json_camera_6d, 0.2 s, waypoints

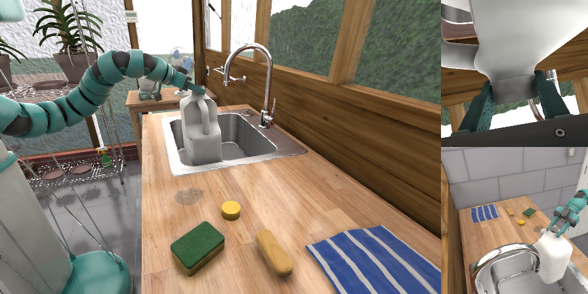R -85 -217 819, 70 19 68, -59 -38 71, 46. Camera 1485, 0 -88 -48
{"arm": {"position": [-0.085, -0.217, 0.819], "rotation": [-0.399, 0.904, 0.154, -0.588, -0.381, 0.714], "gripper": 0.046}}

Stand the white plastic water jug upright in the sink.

{"arm": {"position": [-0.089, -0.180, 0.836], "rotation": [-0.398, 0.904, 0.157, -0.588, -0.383, 0.713], "gripper": 0.039}}
